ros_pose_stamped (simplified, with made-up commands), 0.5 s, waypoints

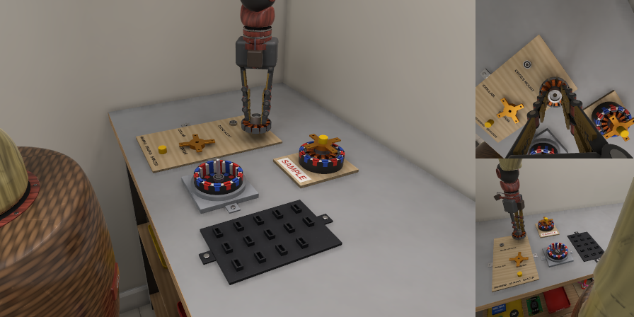R 517 391 73, 0 0 -100, 95 -32 0, 28. Camera 335 -479 471, 13 85 -51, 99 -16 -1
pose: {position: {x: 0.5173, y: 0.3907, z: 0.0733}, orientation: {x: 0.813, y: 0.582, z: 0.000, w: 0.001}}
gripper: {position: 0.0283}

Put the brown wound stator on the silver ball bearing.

pose: {position: {x: 0.4487, y: 0.2802, z: 0.1233}, orientation: {x: 0.814, y: 0.582, z: 0.001, w: -0.002}}
gripper: {position: 0.0005}
